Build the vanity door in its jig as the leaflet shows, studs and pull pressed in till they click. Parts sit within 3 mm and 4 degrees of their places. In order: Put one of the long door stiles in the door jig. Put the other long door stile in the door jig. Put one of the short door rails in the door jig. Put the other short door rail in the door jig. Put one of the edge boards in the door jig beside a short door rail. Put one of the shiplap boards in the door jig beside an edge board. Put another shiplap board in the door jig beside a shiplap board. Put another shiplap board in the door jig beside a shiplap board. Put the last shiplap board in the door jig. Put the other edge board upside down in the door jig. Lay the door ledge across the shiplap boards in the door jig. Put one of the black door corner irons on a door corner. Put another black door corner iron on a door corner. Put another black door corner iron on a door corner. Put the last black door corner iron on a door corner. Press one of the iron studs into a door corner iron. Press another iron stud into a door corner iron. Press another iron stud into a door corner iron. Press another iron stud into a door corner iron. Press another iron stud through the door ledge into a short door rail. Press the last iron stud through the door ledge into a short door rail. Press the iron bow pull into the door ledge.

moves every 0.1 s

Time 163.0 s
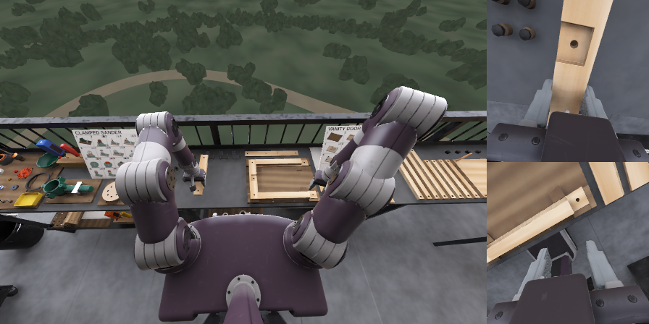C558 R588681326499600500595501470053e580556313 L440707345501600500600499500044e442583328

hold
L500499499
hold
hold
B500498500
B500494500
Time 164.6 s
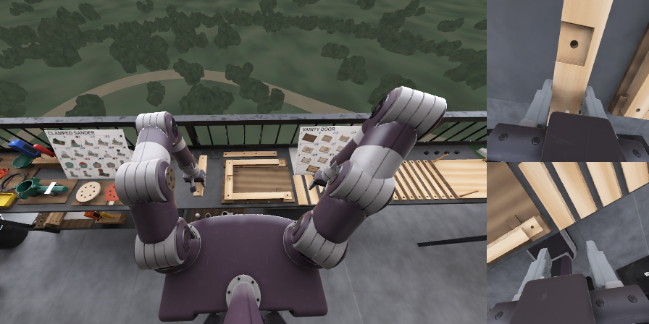C558 R588681326499600500595501470053e581556313 L440707344500600500600500502044e443582328

B500434500
B500432501
B500430501
B500430500
B500428500
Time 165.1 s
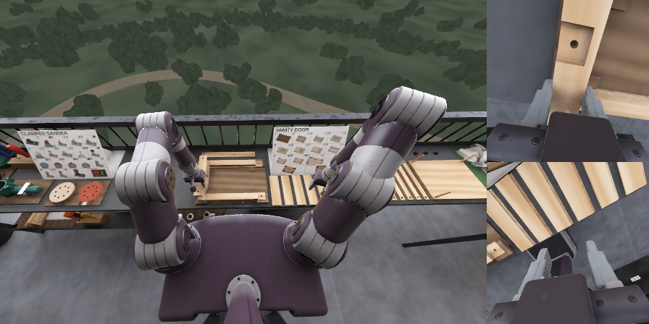C558 R588681326499600500595501470053e580556313 L440707344500600500600500502044e442582328

B500429500
B500430500
B500432500
B500434500
B500436500
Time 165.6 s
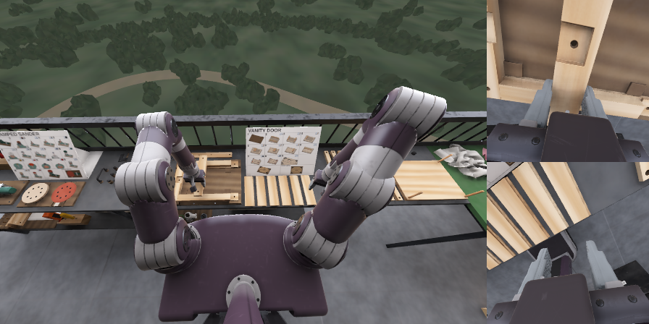C558 R587682326499600500595501470053e579556313 L439707344500600500600500502044e442582328

B500439500
B500444500
B500448500
B500453501
B500459501
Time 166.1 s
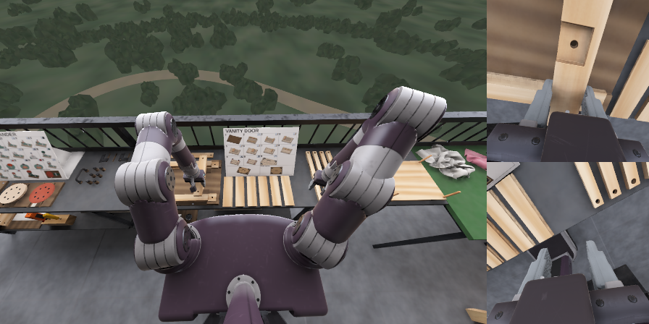C558 R587682326499600500595501470053e579556313 L439707344500600500600500502044e441582328

B500465500
B500470500
B500478500
B500485500
B500491500
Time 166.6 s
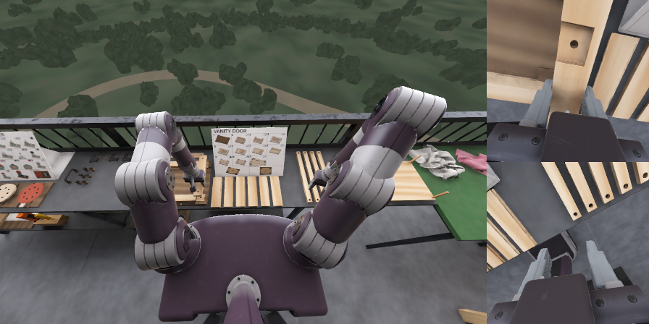C558 R587682326499600500595501470053e578556313 L439707344500600500600500502044e441582328

hold
hold
hold
hold
hold
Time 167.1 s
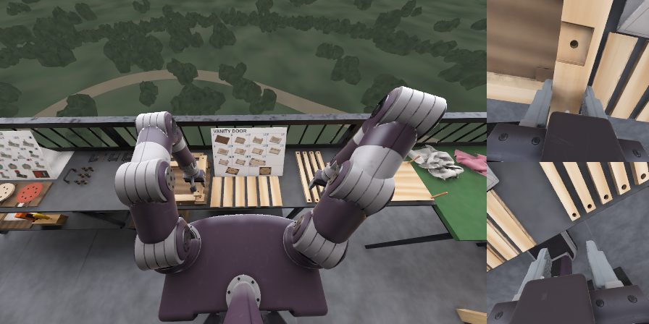C558 R588681326499600500595501470053e580556313 L440707344500600500600500502044e442582328

L500505497
L500512494
L499514494
L499512495
L500506496
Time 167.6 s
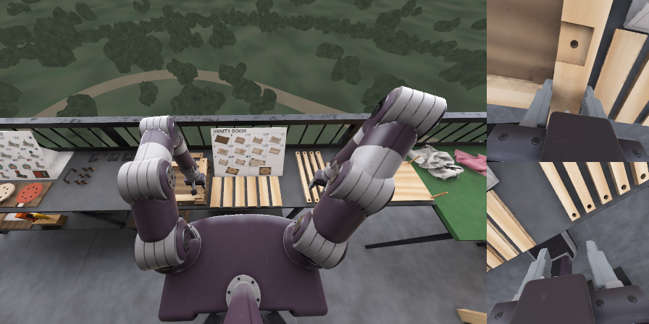C558 R588681326499600500595501470053e580556313 L440713342500600500600500502044e442588330

L500501497
hold
hold
Re500500500 L498503501503500501500e499503505
L498507502506500500500e498506507
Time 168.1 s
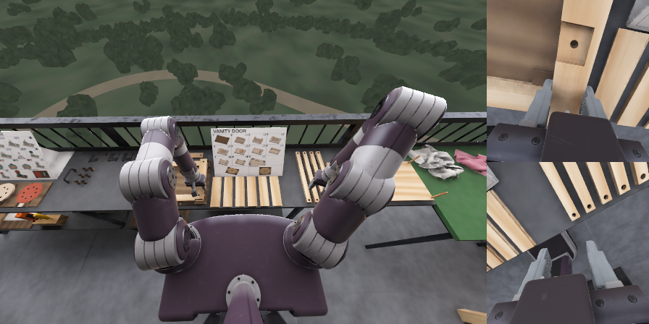C558 R588682326499600500595501470053e580556313 L439715342500600502600500502044e441589331

L499508501505500500500
L500507500
L500504498
L500501497
L499500498499500500500
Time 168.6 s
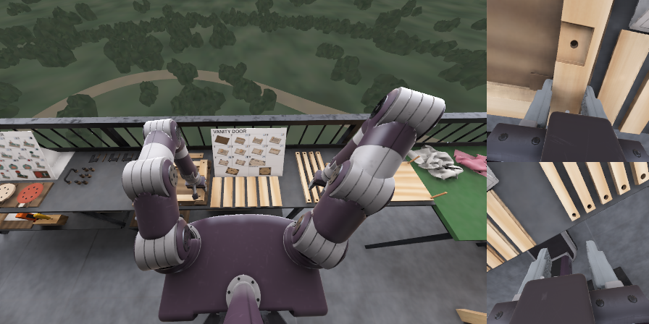C558 R588682326499600500595501470053e580556314 L439719342500600505600500502044e441592332

L499501499497500500500
L499503500
L499505500499500500500
L498504499
L498501499
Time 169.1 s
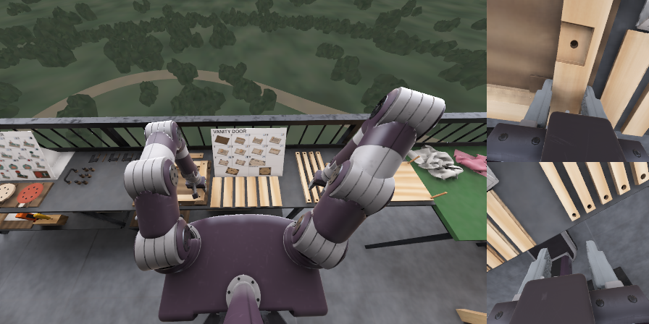C558 R588682326499600500595501470053e580556314 L439721342500600501600500502044e440595332

L499500499
hold
L500500500
hold
hold
L499500500501500500510
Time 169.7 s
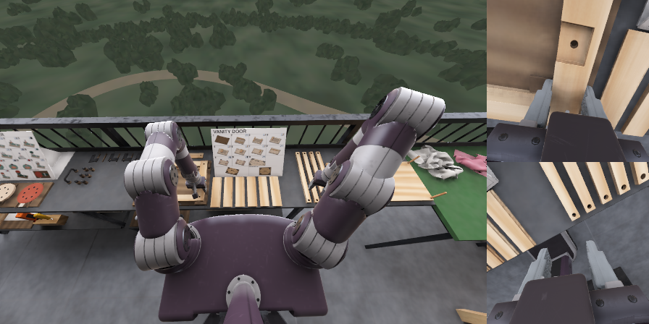C558 R588682326499600500595501470053e580556314 L439721342500600501600500502044e440595333

hold
hold
hold
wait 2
L500493499
L501485499
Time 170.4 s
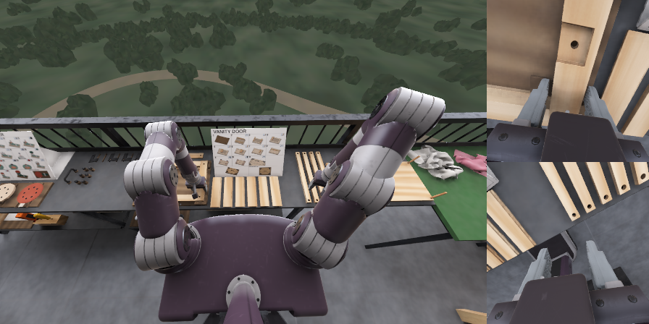C558 R588682326499600500595501470053e580556314 L439720342500600502600500502054e440594332

Re500500499 L503474499e503476500
Re500500499 L509468499500500500503e508469501
L527476499e525477498
Re499500499 L547487499499499500500e542489493
L557495498e550498492
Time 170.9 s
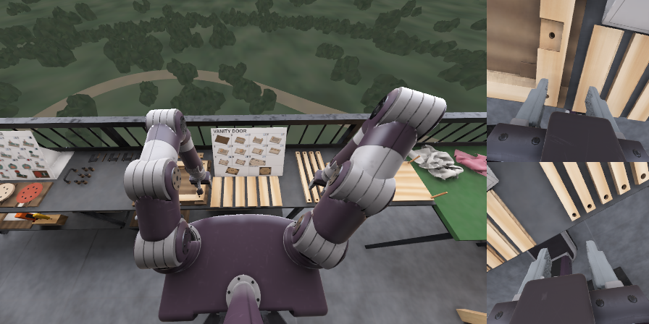C558 R588681326499600500595501470053e580556313 L450708342500600502600500502057e451582331

Re499501499 L557499499e549502493
Re500501501 L551501499499500501500e543504493
L541500499
L529500498
L518501497
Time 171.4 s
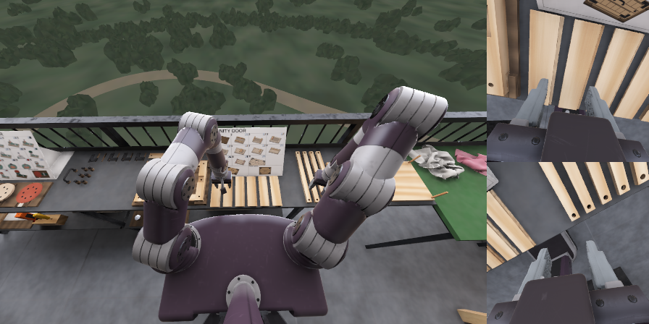C558 R587681326499600500595501470053e579555313 L474707343498600501600502503057e471582327

L509501499
hold
hold
hold
L499505498
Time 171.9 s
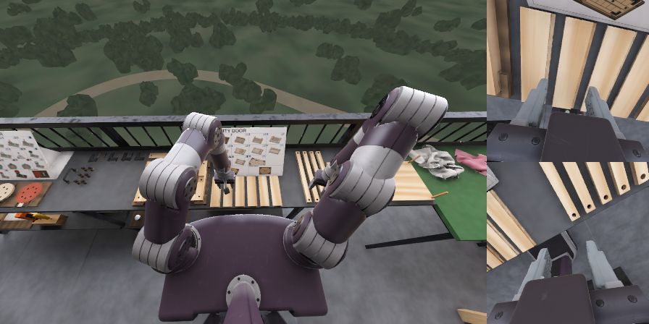C558 R587681326499600500595501470053e579555313 L477707343499600501600501503057e473582327

L499513499
L500522499500501499500
L500528499
L500526499500500499500
L500521499500500499500
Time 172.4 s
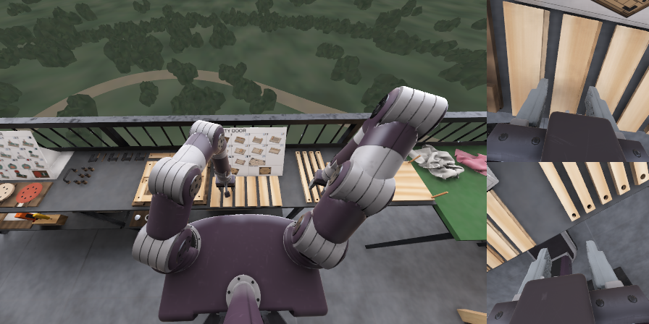C558 R587681326499600500595501470053e579555313 L477719342500600500600500502057e474594330

L499515499
L499511499
L499505499
L499501499
hold
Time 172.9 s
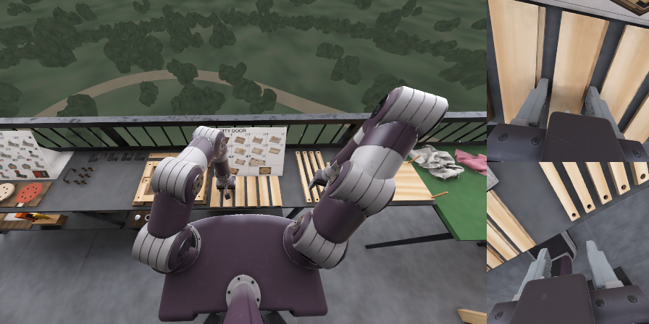C558 R587681326499600500595501470053e579555313 L477725342500600500600499502057e473599331

hold
L500499499500500500460
L500499499500500500460
L499499499500500500460
L499499499500500500490
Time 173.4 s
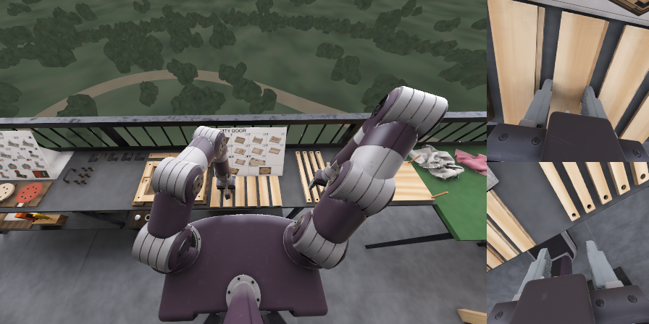C558 R587681326499600500595501470053e579555313 L477725342500600500600500502044e474599331

L499499499500500500490
L499500499500500500490
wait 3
L499499499
hold
hold
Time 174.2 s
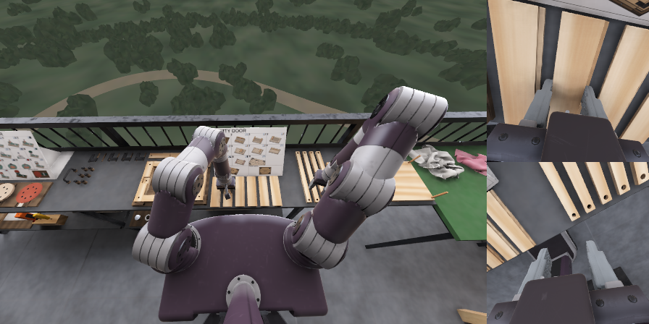C558 R587681326499600500595501470053e579555313 L477725342500600500600500502044e474599331

L499492499
L499482500
L496470500
L489463501
L469471504
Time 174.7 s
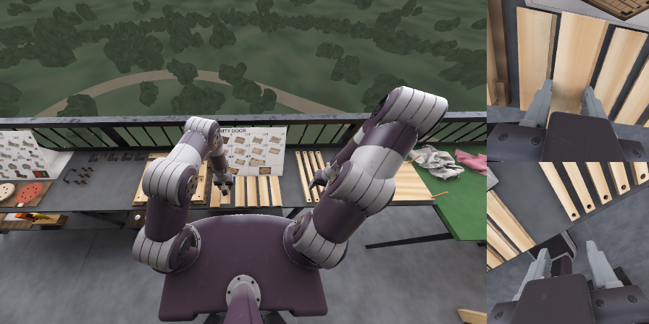C558 R587681326499600500595501470053e579555313 L474711343501600501600499502044e471588329

L448484507
L437494510
L435499510500500500500
L435501509
L435500509
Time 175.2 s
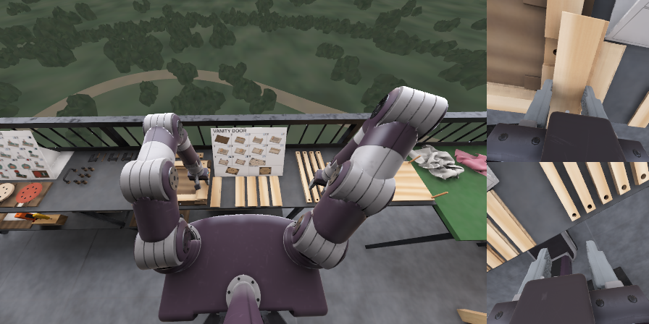C558 R588681326499600500595501470053e580555313 L441709348502600500600498501044e445585330

L434500509
L434500509
L434501510
L435501510
L435500510
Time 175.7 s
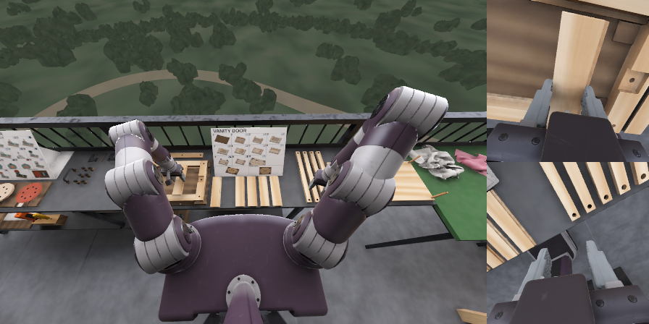C558 R588681326499600500595501470053e580555313 L405710354501600500600499501044e421590326

L434500510
L436500509
L436500510
L444501509
L453503507
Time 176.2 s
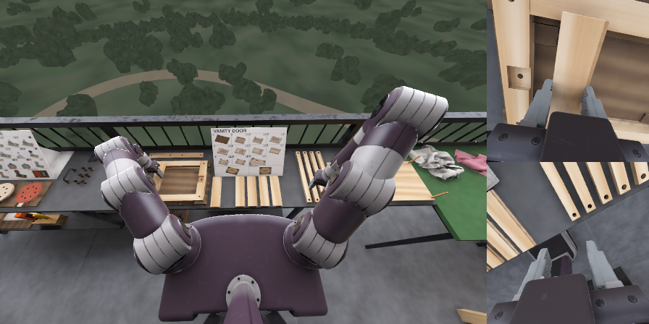C558 R588681326499600500595501470053e580555313 L373710359501600499600499502044e405602322

L470507504
L485509502
L494506500
hold
L501500499
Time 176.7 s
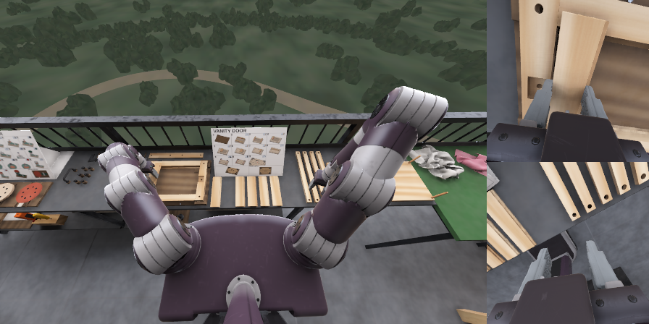C558 R588681326499600500595501470053e580555313 L366713360500600500600500502044e401611320

hold
L501499498
L500499495502500499500
L500499491504499499500
L500501490504499499500
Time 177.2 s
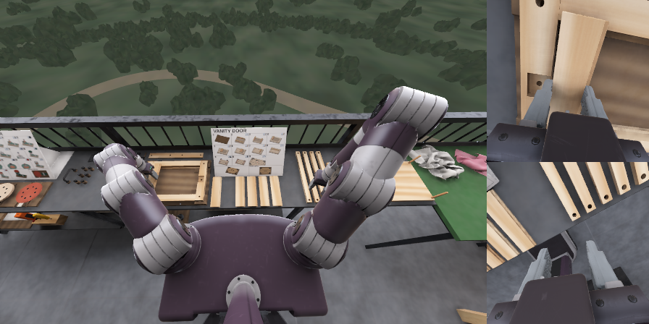C558 R588681326499600500595501470053e580555313 L367714358501600504600499502044e400609319

L500502492503500499500
L500502495
L501501497500500500500
L501504498497500500500
L500506499495500501500
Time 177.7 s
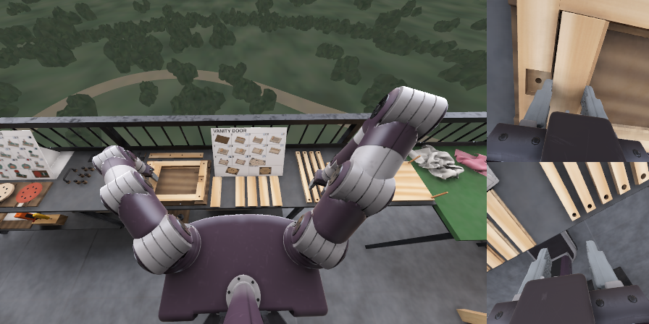C558 R588681326499600500595501470053e580555313 L366716356502600502600498502044e399610318

L499506500496500503500
L499506500499500504500
L500506499500500504500
L500504499500500504500
L501501499500500503500
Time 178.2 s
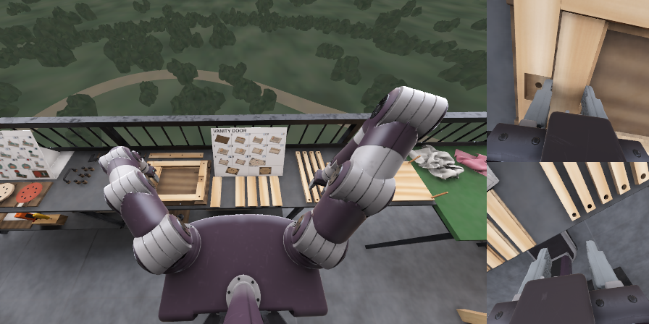C558 R588681326499600500595501470053e580555313 L366719356495600500600505502044e401613320

hold
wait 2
L500499499
hold
hold
L500499499500500500510
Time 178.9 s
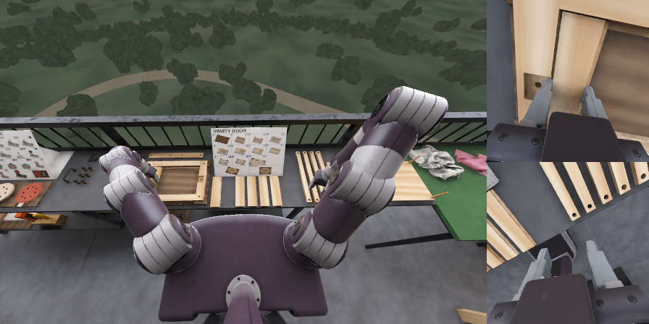C558 R588681326499600500595501470053e580555313 L366719356495600500600505502047e401612320

hold
hold
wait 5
L502498499
hold
hold
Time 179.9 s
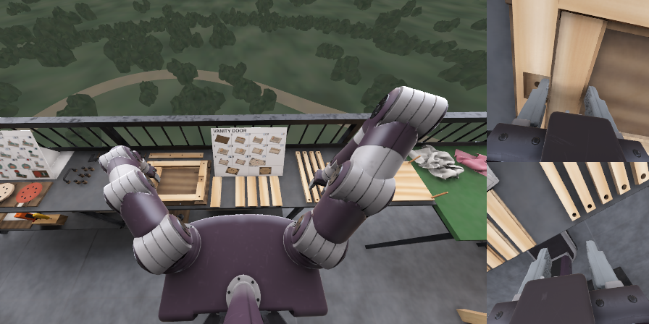C558 R588681326499600500595501470053e580555313 L366719356495600500600505502054e402612320

hold
L500492500
L501484499500500500505
L505473498
L513467495
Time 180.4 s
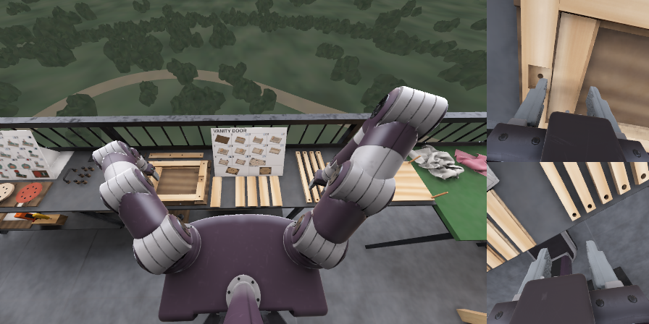C558 R588681326499600500595501470053e580555313 L368711356494600500600506502059e402605320

L533475490
L551488485500500499500
L560495483
L562498483500500498500
L562500483
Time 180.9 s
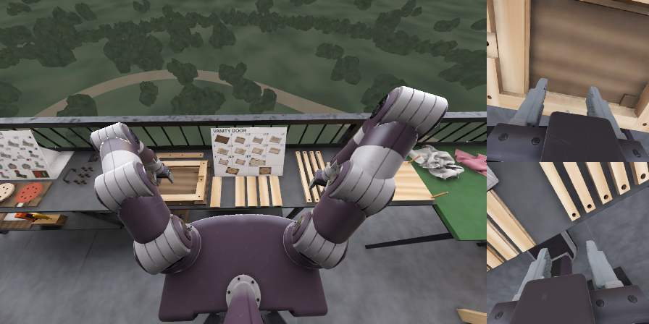C558 R588681326499600500595501470053e580555313 L396706348495600501600505502059e414588321

L562500482500500498500
L561500482500500497500
L561500482
L561500482
L562500481499500498500
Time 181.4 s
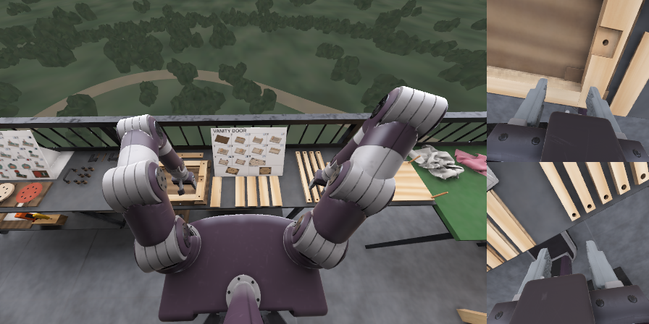C558 R588681326499600500595501470053e580555313 L429706340498600501600502502059e433582324

L561500481
L559501481500500498500
Re500500501 L553501483e541498509
L543501485e535499512
L530502488e527500509
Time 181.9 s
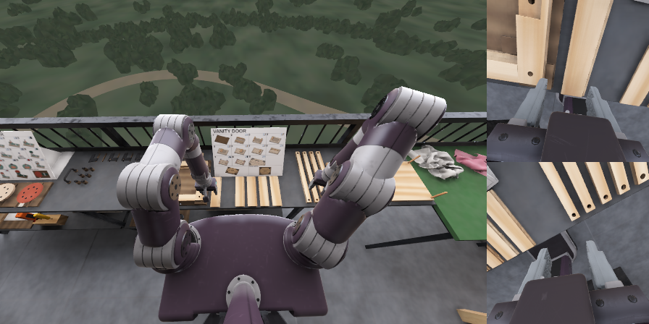C558 R587682326499600500595501470053e579556313 L457707333500600501600500502059e455581325

L518501493499500499500e517501503
L508500496
hold
L499500498
hold
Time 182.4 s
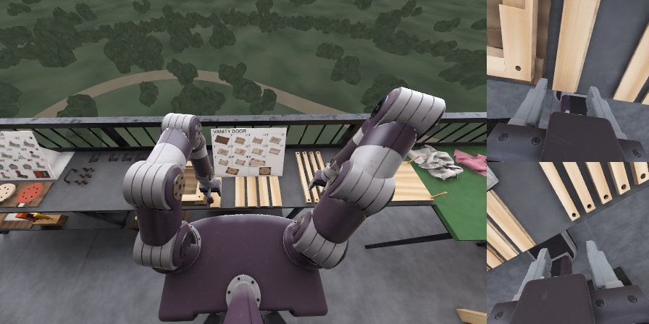C558 R588682326499600500595501470053e580556314 L461708331501600500600499502059e460581326

hold
hold
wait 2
L498500499
hold
hold
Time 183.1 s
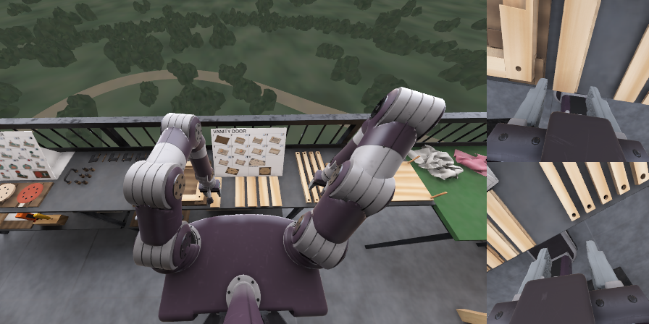C558 R588682326499600500595501470053e580556314 L460708331501600500600499502059e459582326

hold
L499505499
L499513499
L499523498501500501500
L499528499
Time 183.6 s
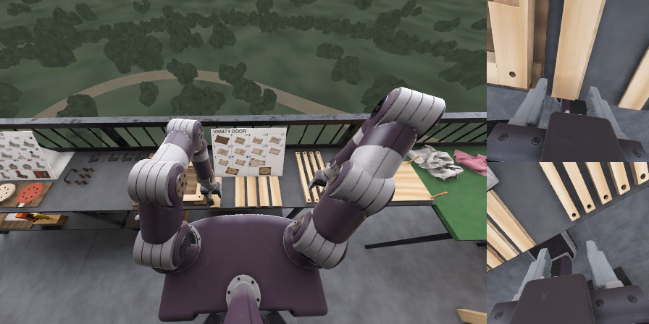C558 R588682326499600500595501470053e580556314 L460716331500600500600500502059e460588328

L499526499
L499521499
L499516499
L499511499
L499506499
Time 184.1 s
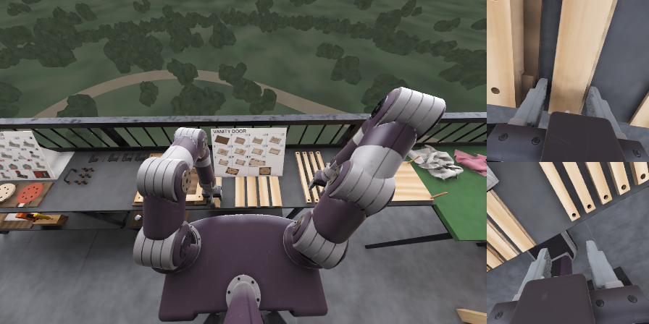C558 R588682326499600500595501470053e580556313 L460726331500600500600500502059e460599330

hold
hold
L500499499500500500460
L500499499500500500460
L499499499500500500460
L499499499500500500490
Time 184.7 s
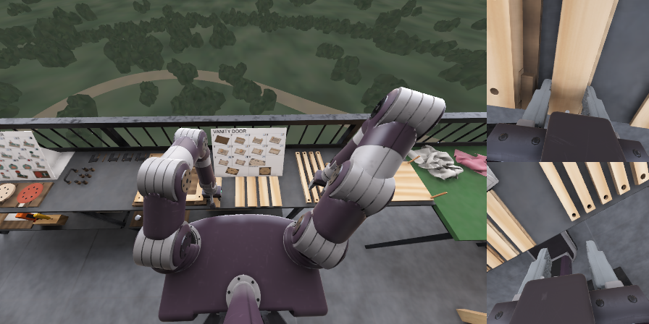C558 R588682326499600500595501470053e580556313 L460726331500600500600500502047e460599330

L499499499500500500490
L500499499500500500490
hold
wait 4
L499492500
L499483500
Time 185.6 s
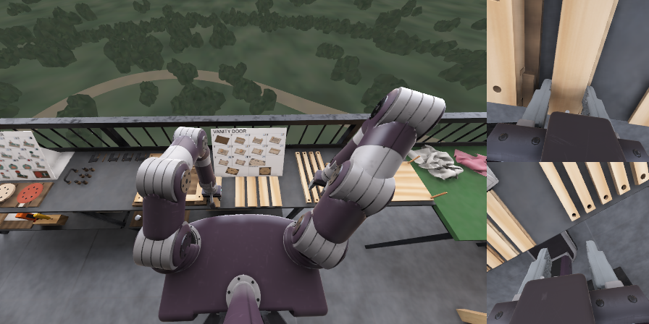C558 R588682326499600500595501470053e580556313 L460723331500600500600500502047e460598329

L496471500
L490463501
L470471504
L449484508
Re500500499 L438494511e447496493
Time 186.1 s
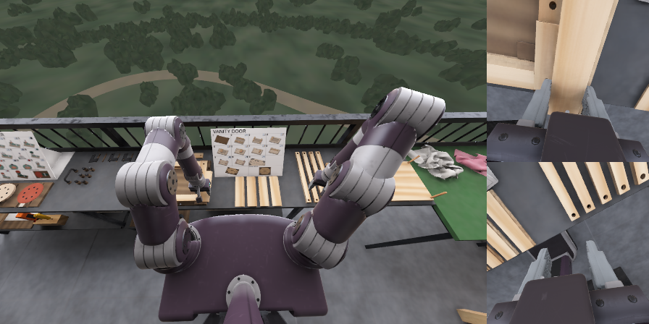C558 R587682326499600500595501470053e579556314 L444710334500600500600500502047e447584327

Re499499499 L436499511e449502488
L437500509e451505491
L436499510e453506491
Re500500501 L435499512e459508489
L434500512
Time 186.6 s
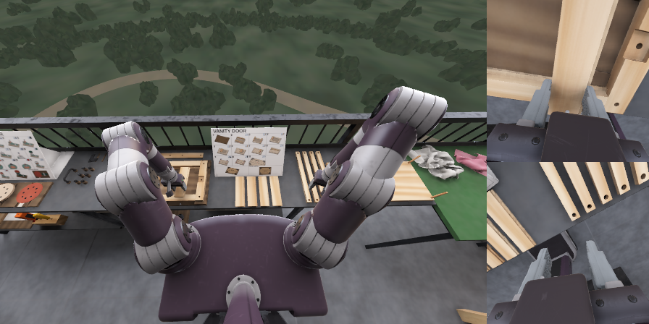C558 R588681326499600500595501470053e580556313 L409710340500600500600500502047e422586321

L435500511
L436500511
L443500510
L453502507501500501500
L470506504
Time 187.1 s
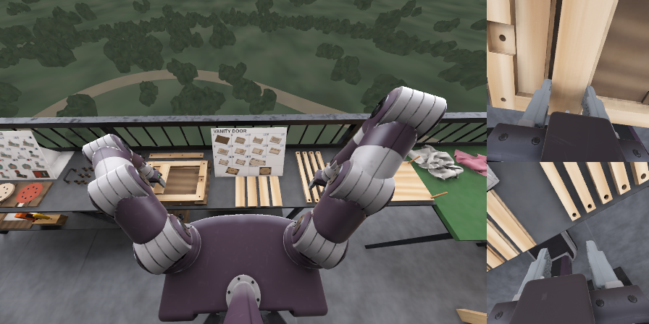C558 R588681326499600500595501470053e580556313 L381711345500600500600500502047e406594316

L485509502
L494506501
hold
hold
hold
hold
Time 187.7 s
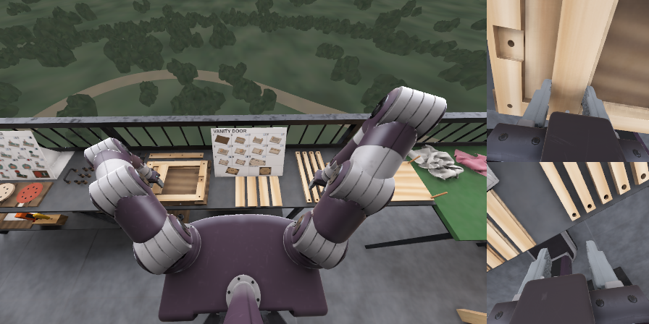C558 R588681326499600500595501470053e580556313 L378713345499600501600501502047e404598316

hold
L501499500
hold
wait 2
L501502500503499499500
L501504500505499499500
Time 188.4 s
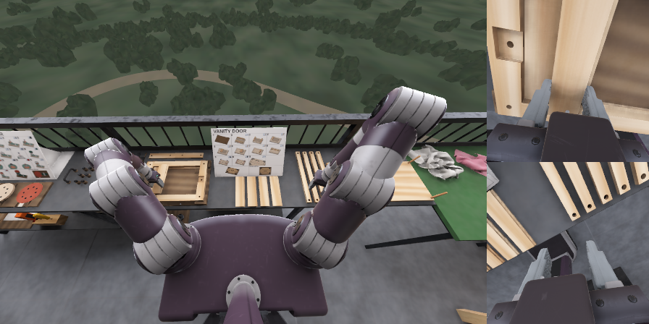C558 R588681326499600500595501470053e580556313 L378713346500600502600500502047e404598316

L501505499
L500505499502500500500
L500503498
L501501497
L501501498498500500500
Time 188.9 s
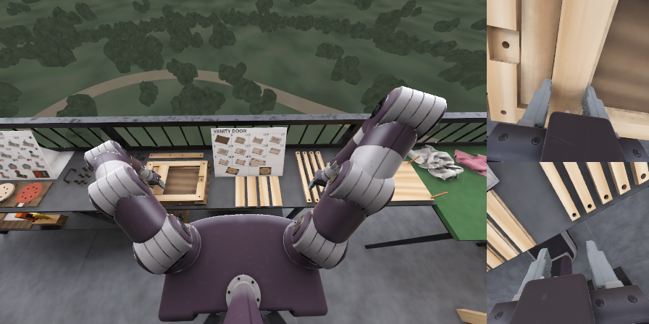C558 R588681326499600500595501470053e580556313 L379716345500600505600499503047e403600315

L500503499495500500500
L500506500496500502500
L500507500499500504500
L501506499500500506500
L501504499500500506500
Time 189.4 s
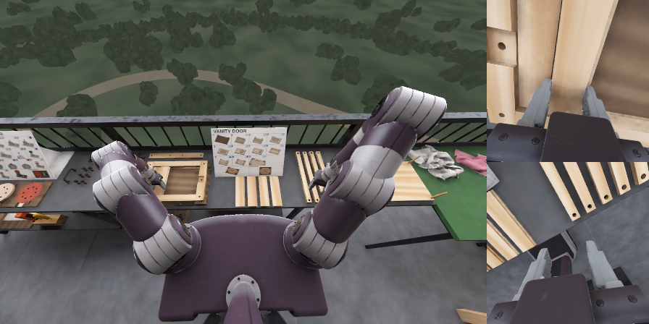C558 R588681326499600500595501470053e580556313 L378720345495600500600505503047e405603317

hold
hold
hold
L500500499500500500510
hold
